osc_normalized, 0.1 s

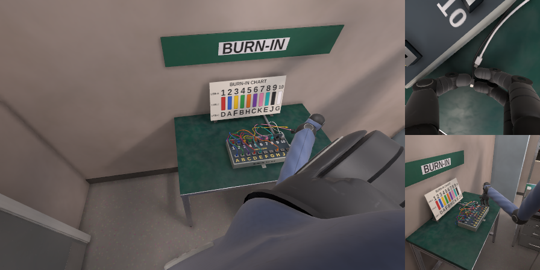R 327 -917 1, 1 -1 -100, 39 -92 1, 5, tips 0 -14 157, 15 13 159, -15 13 159. Base. Head -35 50. Camera 116 -53 954, 52 -36 -77, -57 -82 0

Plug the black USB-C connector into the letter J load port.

[0.000, 0.000, 0.000, 0.000, 0.000, 0.000, 0.98, 0.000, 0.000, 0.000, 0.000, 0.000, 0.000, 0.000, 0.000, 0.000, 0.000, 0.000, 0.000, 0.000, 0.000]
